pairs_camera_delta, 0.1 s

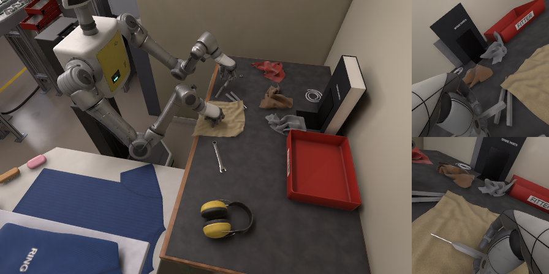R 40 -89 1207, 6 42 91, 98 14 -13, 8, tips 17 34 123, 18 69 124, 6 47 80, -11 44 71. L 121 -307 1286, 10 64 76, -94 -20 29, 0, tips 18 -40 122, 19 -62 124, 7 -49 68, -11 -46 61. Base. Camera 1820, -1 -62 -78

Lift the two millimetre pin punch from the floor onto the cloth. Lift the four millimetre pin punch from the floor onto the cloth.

R: position x=+0 y=-6 z=-7 grip=+1 thumb thumb_x=+0 thumb_y=+0 thumb_z=+0 index index_x=+0 index_y=+0 index_z=+0 middle middle_x=+0 middle_y=+1 middle_z=+0 ring ring_x=+0 ring_y=+0 ring_z=+0 | L: position x=+0 y=+0 z=+0 thumb thumb_x=-3 thumb_y=-9 thumb_z=-4 index index_x=+1 index_y=+7 index_z=-3 middle middle_x=+0 middle_y=+0 middle_z=+0 ring ring_x=+0 ring_y=+0 ring_z=+0 | base forward=+0 left=+0 turn_left=+0.0
